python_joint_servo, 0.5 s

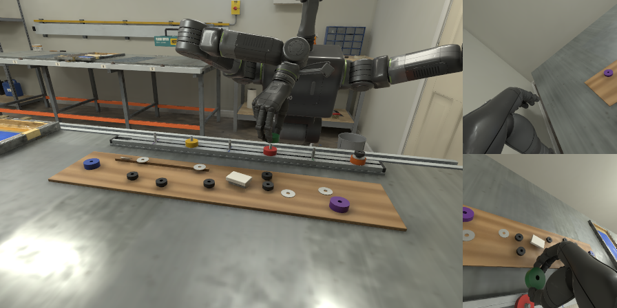R joints 127 23 -99 111 -105 99 -66, 515 -75 86, 0 -1 -100, 87 -50 1, 31, tips 15 22 124, 24 68 125, 7 67 125, -10 42 56, -22 41 51. L joints 137 60 -70 85 86 -106 24, 504 383 332, 0 0 -100, -100 0 0, 96, tips 15 12 123, 21 -106 124, 4 -106 125, -13 -107 122, -28 -104 102. Torso joints 130. Base. Camera 1186 -51 337, -89 -17 -42, -20 98 2
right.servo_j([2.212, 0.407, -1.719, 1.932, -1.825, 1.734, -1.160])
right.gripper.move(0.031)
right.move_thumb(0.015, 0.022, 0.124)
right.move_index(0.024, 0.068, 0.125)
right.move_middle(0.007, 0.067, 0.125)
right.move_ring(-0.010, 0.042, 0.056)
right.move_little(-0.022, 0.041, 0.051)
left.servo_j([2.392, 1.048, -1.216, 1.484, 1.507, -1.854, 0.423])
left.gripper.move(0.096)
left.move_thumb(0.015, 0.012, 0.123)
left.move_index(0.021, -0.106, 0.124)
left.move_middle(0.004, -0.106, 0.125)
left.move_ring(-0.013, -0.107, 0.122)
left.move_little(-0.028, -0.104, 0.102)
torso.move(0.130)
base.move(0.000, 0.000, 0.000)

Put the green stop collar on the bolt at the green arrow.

right.servo_j([2.192, 0.204, -1.661, 1.928, -1.834, 1.683, -1.182])
right.gripper.move(0.016)
right.move_thumb(0.016, 0.032, 0.122)
right.move_index(0.023, 0.064, 0.124)
right.move_middle(0.006, 0.063, 0.123)
right.move_ring(-0.011, 0.043, 0.056)
right.move_little(-0.021, 0.041, 0.051)
left.servo_j([2.393, 1.046, -1.216, 1.484, 1.507, -1.855, 0.425])
